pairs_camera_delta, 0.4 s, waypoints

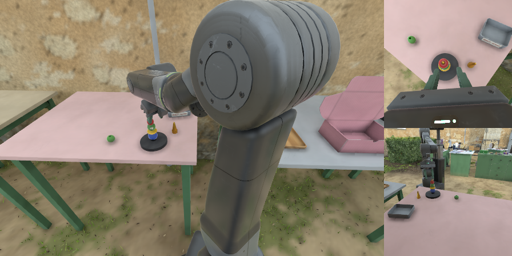R -149 -42 672, -29 47 83, 75 -43 50, 42. Base. Camera 510, 0 -81 -59

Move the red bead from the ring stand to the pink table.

position x=-16 y=-5 z=-11 rotation rx=+2.3 ry=+5.8 rz=+10.5 | base forward=+0 left=+0 turn_left=+0.0
